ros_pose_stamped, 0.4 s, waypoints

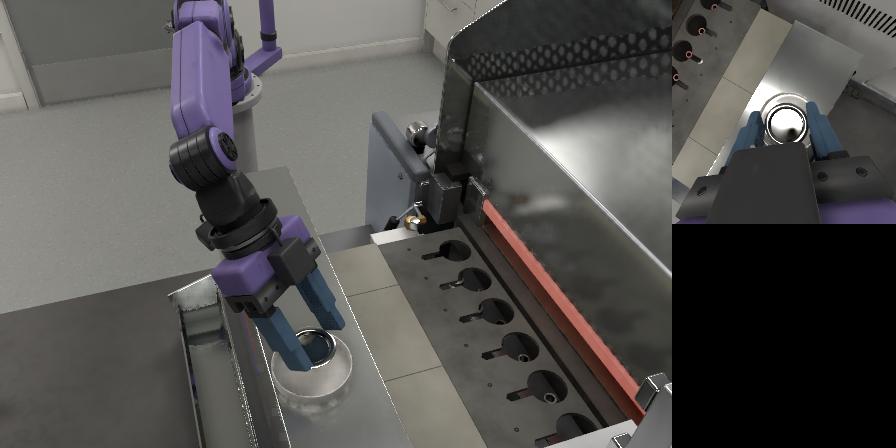R 507 -534 107, 54 -5 -84, -9 -100 0, 51. Camera 711 -882 614, -34 67 -66, 89 46 0
pose: {position: {x: 0.5073, y: -0.5338, z: 0.1066}, orientation: {x: 0.959, y: -0.045, z: 0.281, w: 0.012}}
gripper: {position: 0.0514}

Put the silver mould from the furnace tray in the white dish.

pose: {position: {x: 0.5074, y: -0.5338, z: 0.0808}, orientation: {x: 0.958, y: -0.044, z: 0.281, w: 0.012}}
gripper: {position: 0.0435}
